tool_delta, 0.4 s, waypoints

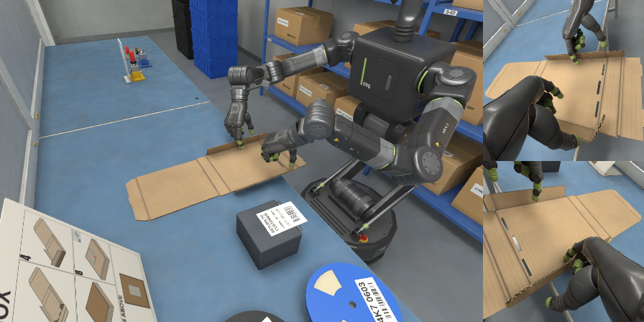R 28 563 833, 30 95 -1, -44 13 -89, 52, tips 15 0 125, 15 90 126, 6 44 74, -10 40 66, -21 39 60. L 122 521 662, 10 98 17, 92 -2 -40, 50, tips 15 -3 125, 15 -91 126, 6 -44 73, -10 -40 65, -22 -39 59. Base. Camera 1386, 1 62 78, 100 -2 0

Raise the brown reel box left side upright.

R499499507503500500501t500500500i499504499m500499500r500500499l500500500 L496502542494500514499t500499500i500501500m500500501r499500500l500500500 B500500500
